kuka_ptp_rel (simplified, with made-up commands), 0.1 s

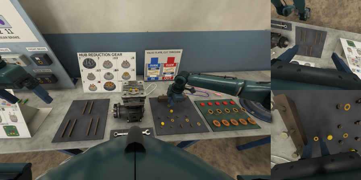R joints 78 47 -97 94 80 -74 -45, 473 -239 825, 0 1 -100, -100 -6 0, 24. L joints 95 86 -69 127 107 -110 44, 301 356 1079, 0 0 -100, 0 100 0, 110. Torso joints 393. Base. Head 0 46. Camera 110 0 1322, 70 0 -72, 0 -100 0

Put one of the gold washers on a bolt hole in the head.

R: PTP_REL {A1 -0.73, A2 -0.47, A3 -0.16, A4 -0.61, A5 -0.50, A6 0.67, A7 0.06}
